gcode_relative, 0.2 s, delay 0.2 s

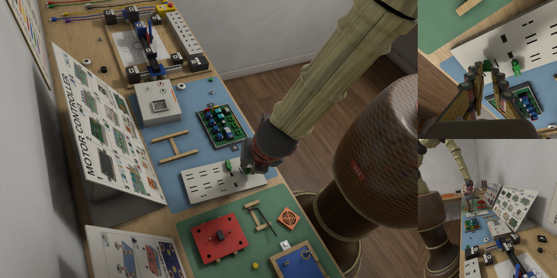R 493 -99 54, -12 -30 -94, 93 -36 0, 14. Base. Camera 788 252 755, -24 -54 -81, -96 28 10

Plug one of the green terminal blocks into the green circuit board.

G91 G1 X-0.4 Y5.8 Z0.9 A-8.1 B1.7 C8.4 S8.6
